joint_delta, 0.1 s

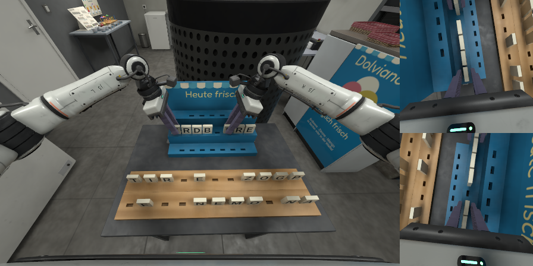R joints 76 33 -70 81 -91 88 -45, 536 -119 957, 0 31 -95, 100 2 0, 28. L joints 77 31 -71 83 -92 87 -40, 532 101 957, 1 -31 -95, -100 -2 0, 28. Torso joints 386. Base. Head 0 48. Camera 149 0 1354, 67 0 -74, 0 -100 0

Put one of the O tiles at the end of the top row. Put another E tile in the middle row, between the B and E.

R527505513513518530516500 L529500513510519530518500 B500500500 E500500
